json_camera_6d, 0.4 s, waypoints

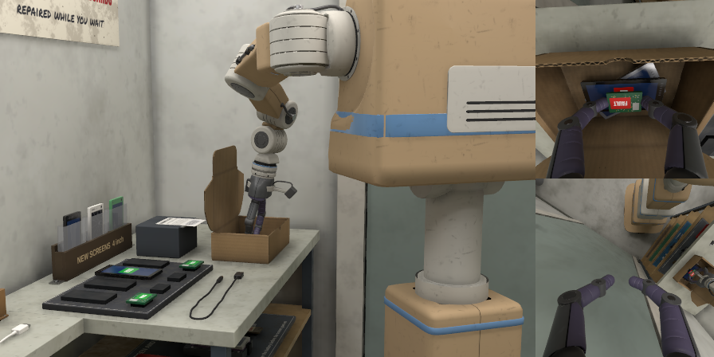R 463 -292 1488, 0 99 14, -96 4 -27, 20, tips 0 -23 145, 0 13 144. L -36 137 1581, -17 97 18, -25 14 -96, 45, tips 0 31 146, 0 -31 146. Base. Camera 398, 0 -99 -14
{"right": {"position": [0.463, -0.292, 1.488], "rotation": [0.277, 0.133, -0.952, -0.961, 0.042, -0.274], "gripper": 0.020, "thumb": [0.000, -0.023, 0.145], "index": [0.000, 0.013, 0.144]}, "left": {"position": [-0.036, 0.137, 1.581], "rotation": [0.953, 0.207, -0.223, -0.254, 0.136, -0.958], "gripper": 0.045, "thumb": [0.000, 0.031, 0.146], "index": [0.000, -0.031, 0.146]}, "base": [0.000, 0.000, 0.000]}

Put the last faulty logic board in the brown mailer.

{"right": {"position": [0.463, -0.291, 1.488], "rotation": [0.277, 0.134, -0.951, -0.961, 0.042, -0.274], "gripper": 0.028, "thumb": [0.000, -0.023, 0.145], "index": [0.000, 0.022, 0.146]}, "left": {"position": [-0.037, 0.136, 1.581], "rotation": [0.953, 0.204, -0.224, -0.255, 0.139, -0.957], "gripper": 0.056, "thumb": [0.000, 0.037, 0.146], "index": [0.000, -0.037, 0.147]}, "base": [0.000, 0.000, -0.001]}
